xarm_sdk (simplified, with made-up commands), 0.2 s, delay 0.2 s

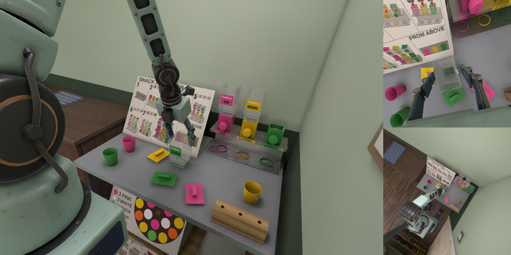R 501 21 131, 34 -1 -94, 0 -100 1, 76. Base. Camera -32 -270 506, 80 37 -48, 45 -89 5
arm.set_servo_cartesian([501.4, 21.1, 130.7, 179.6, -20.1, -0.1])
arm.set_gripper_position(469)
base.move(0.0, 0.0, 0.0)

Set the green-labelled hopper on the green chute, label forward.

arm.set_servo_cartesian([501.8, 21.6, 128.3, 179.9, -20.2, 0.0])
base.move(-0.1, 0.0, 0.0)
